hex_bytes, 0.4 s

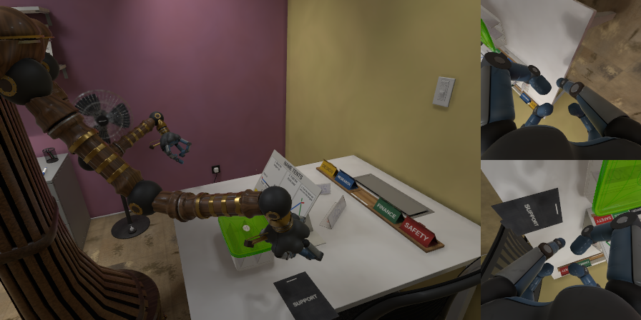R 131 648 680, 23 91 34, 52 -42 75, 14, tips 0 0 179, 35 0 132, 0 34 132, -34 0 132. L -369 659 1442, 47 80 -38, -86 51 0, 15, tips 0 0 179, 35 0 132, 0 -35 132, -34 0 132. Base. Camera 814, -2 42 91, 100 5 0

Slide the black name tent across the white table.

75965AB6498B88169AED7800800800800800800800800800800800800800800800800800800EBD800800800800800800800800800800800800800800800
